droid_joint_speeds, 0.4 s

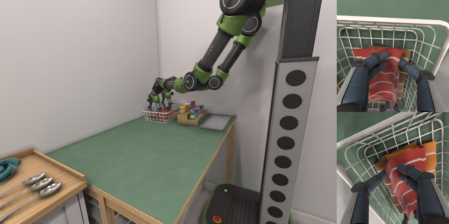R joints -2 25 73 -11 -59 -164, 687 -218 833, 0 0 -100, -98 21 0, 18, tips 0 -18 146, 12 17 146, -12 17 146. L joints -25 32 60 -19 -57 -150, 677 -25 831, 0 0 -100, 100 0 0, 18, tips 0 18 146, 12 -17 146, -12 -17 146. Torso joints 632. Base. Camera 1 913 1127, 49 -83 -25, -86 -50 -4

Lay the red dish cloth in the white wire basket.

[0.00, 0.07, -0.01, 0.01, -0.05, -0.01, 0.86, 0.000, 0.000, 0.000, 0.000, 0.000, 0.000, 0.000, 0.000, 0.000, 0.02, 0.06, 0.00, 0.02, -0.05, -0.04, 0.86, 0.000, 0.000, 0.000, 0.000, 0.000, 0.000, 0.000, 0.000, 0.000, 0.000, 0.000, 0.000, 0.000]
